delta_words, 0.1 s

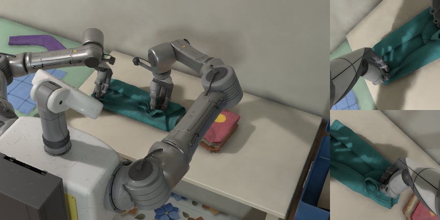R -5 1381 1449, -22 86 -46, 37 51 78, 8, tips 17 38 132, 25 61 136, 6 63 135, -12 64 132. L -213 1390 1521, -22 86 -46, -37 -51 -78, 5, tips 17 -42 134, 25 -63 136, 7 -64 134, -11 -68 132. Base. Camera 2219, 2 69 72, 100 -2 0

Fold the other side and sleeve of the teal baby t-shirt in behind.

R left 2 up 1 near 1 tipaway 3 tipright 1 open 34t497484502i499520498m501514499r500514499 L left 1 up 2 tipaway 3 tipright 1 open 38t496522500i500483499m499486501r500490499 B500500500
